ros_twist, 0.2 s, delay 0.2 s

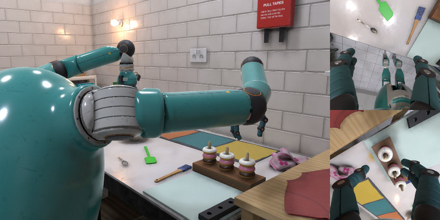R 613 -337 969, 1 1 -100, -77 64 0, 71, tips 0 -45 145, 12 43 146, -12 43 146. L 508 134 1040, 0 0 -100, 0 -100 0, 126, tips 0 75 145, 12 -74 147, -12 -74 147. Base. Camera -360 -654 1246, 81 56 -19, 57 -82 -2

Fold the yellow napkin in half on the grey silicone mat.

right_twist: {linear: {x: 0.000, y: 0.000, z: 0.000}, angular: {x: 0.00, y: 0.00, z: 0.00}}
right_gripper: {position: 0.071}
right_thumb: {thumb_x: 0.000, thumb_y: 0.000, thumb_z: 0.000}
right_index: {index_x: 0.000, index_y: 0.000, index_z: 0.000}
right_middle: {middle_x: 0.000, middle_y: 0.000, middle_z: 0.000}
left_twist: {linear: {x: 0.000, y: 0.000, z: 0.000}, angular: {x: 0.00, y: 0.00, z: 0.00}}
left_gripper: {position: 0.126}
left_thumb: {thumb_x: 0.000, thumb_y: 0.000, thumb_z: 0.000}
left_index: {index_x: 0.000, index_y: 0.000, index_z: 0.000}
left_middle: {middle_x: 0.000, middle_y: 0.000, middle_z: 0.000}
cmd_vel: {linear: {x: 0.147, y: 0.050}, angular: {z: -0.21}}
